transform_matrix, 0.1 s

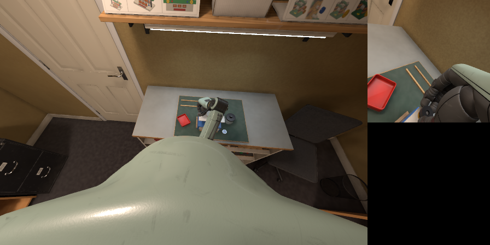R 583 -106 177, 0 0 -100, 95 32 0, 17, tips 20 38 149, 31 73 150, 8 74 150, -13 51 67. Camera 94 3 915, 47 2 -88, 4 -100 0
matrix: -0.321 0.947 0.002 0.583 0.947 0.321 -0.002 -0.106 -0.003 0.002 -1.000 0.177; gripper: 0.017; thumb: 0.020 0.038 0.149; index: 0.031 0.073 0.150; middle: 0.008 0.074 0.150; ring: -0.013 0.051 0.067

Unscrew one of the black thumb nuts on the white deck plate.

matrix: -0.625 0.780 0.003 0.584 0.780 0.625 -0.001 -0.107 -0.003 0.002 -1.000 0.178; gripper: 0.002; thumb: 0.022 0.065 0.139; index: 0.029 0.062 0.146; middle: 0.007 0.061 0.144
